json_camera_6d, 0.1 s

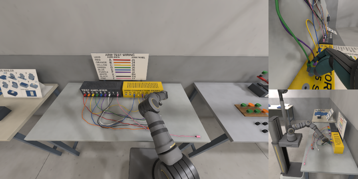R 126 77 928, 1 11 99, -100 -1 1, 3, tips 13 29 104, 13 50 105, 5 38 53. Base. Camera 760, 0 -71 -70
{"arm": {"position": [0.126, 0.077, 0.928], "rotation": [-0.016, 0.994, -0.109, -1.000, -0.015, 0.010], "gripper": 0.003, "thumb": [0.013, 0.029, 0.104], "index": [0.013, 0.050, 0.105], "middle": [0.005, 0.038, 0.053]}, "base": [0.000, 0.000, 0.000]}

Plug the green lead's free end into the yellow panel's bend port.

{"arm": {"position": [0.126, 0.073, 0.932], "rotation": [-0.016, 0.994, -0.108, -1.000, -0.015, 0.010], "gripper": 0.000, "thumb": [0.015, 0.042, 0.100], "index": [0.015, 0.039, 0.101], "middle": [0.005, 0.038, 0.053]}, "base": [0.000, 0.000, 0.000]}
